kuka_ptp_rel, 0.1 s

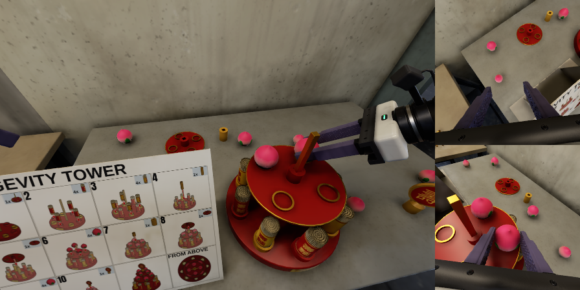R joints 52 78 -42 123 -79 60 -15, 453 -213 189, 39 58 -72, 82 -57 -1, 54. L joints 95 92 -58 118 -76 96 10, 390 397 290, 43 -15 -89, -34 -94 0, 71. Torso joints 318. Base. Head 0 44. Camera 152 0 491, 72 0 -69, 0 -100 0

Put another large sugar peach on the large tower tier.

R: PTP_REL {A1 -0.20, A2 0.09, A3 -0.10, A4 0.04, A5 -0.07, A6 -0.26, A7 -0.13}
R: GRIP(44.4)
